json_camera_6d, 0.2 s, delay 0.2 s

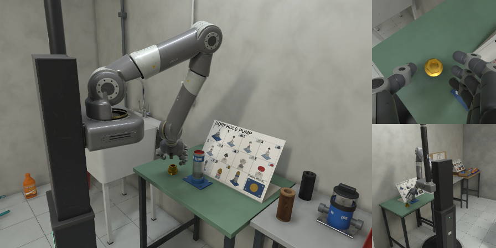R -70 173 1278, -2 53 85, 100 3 1, 66, tips 0 -45 176, 30 43 178, 0 44 178, -30 44 178. Base. Camera 659, 4 -95 -30
{"arm": {"position": [-0.070, 0.173, 1.278], "rotation": [0.018, -0.847, 0.531, 1.000, 0.026, 0.007], "gripper": 0.066, "thumb": [0.000, -0.045, 0.176], "index": [0.030, 0.043, 0.178], "middle": [0.000, 0.044, 0.178], "ring": [-0.030, 0.044, 0.178]}, "base": [0.000, 0.000, 0.000]}

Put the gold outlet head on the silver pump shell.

{"arm": {"position": [-0.069, 0.177, 1.278], "rotation": [0.030, -0.859, 0.512, 0.999, 0.036, 0.001], "gripper": 0.066, "thumb": [0.000, -0.046, 0.176], "index": [0.030, 0.043, 0.178], "middle": [0.000, 0.044, 0.177], "ring": [-0.030, 0.044, 0.178]}, "base": [0.000, 0.000, 0.000]}
